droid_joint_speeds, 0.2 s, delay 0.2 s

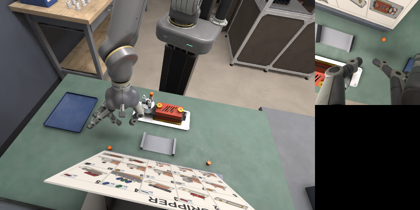R joints 1 34 -1 115 7 26 37, 585 14 106, 15 8 -99, 54 -84 1, 28, tips 0 -27 176, 30 125 157, 0 25 178, -30 118 163. Torso joints 863. Base. Camera 817 230 641, -56 -22 -80, -47 88 9

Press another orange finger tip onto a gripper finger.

[0.40, 0.50, 0.35, -0.61, -0.25, 0.25, -0.84, 0.81, 0.000, 0.000, 0.000, 0.000, 0.000, 0.000, 0.000, 0.000, 0.000, 0.000, 0.000, 0.000, 0.000, 0.000, 0.000, 0.00]
